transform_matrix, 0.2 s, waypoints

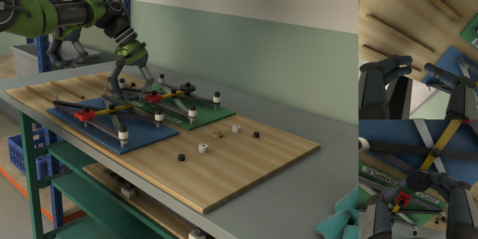R 480 -181 80, -1 3 -100, -61 80 2, 43, tips 0 -31 145, 12 30 146, -12 30 146. L 438 87 107, 0 0 -100, 41 -91 0, 21, tips 0 20 129, 12 -19 131, -12 -19 131. Base. Camera -161 -1029 429, 65 66 -37, 72 -69 4
right matrix: -0.795 -0.606 -0.007 0.480 -0.606 0.795 0.025 -0.181 -0.009 0.024 -1.000 0.080; gripper: 0.043; thumb: 0.000 -0.031 0.145; index: 0.012 0.030 0.146; middle: -0.012 0.030 0.146
left matrix: 0.910 0.414 0.005 0.438 0.414 -0.910 -0.003 0.087 0.003 0.005 -1.000 0.107; gripper: 0.021; thumb: 0.000 0.020 0.129; index: 0.012 -0.019 0.131; middle: -0.012 -0.019 0.131
base: 0.000 0.000 0.000

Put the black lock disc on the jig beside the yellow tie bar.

right matrix: -0.795 -0.606 -0.007 0.479 -0.606 0.795 0.025 -0.180 -0.009 0.024 -1.000 0.077; gripper: 0.029; thumb: 0.000 -0.016 0.141; index: 0.012 0.018 0.143; middle: -0.012 0.017 0.143
left matrix: 0.911 0.413 0.007 0.439 0.413 -0.911 -0.004 0.086 0.005 0.006 -1.000 0.107
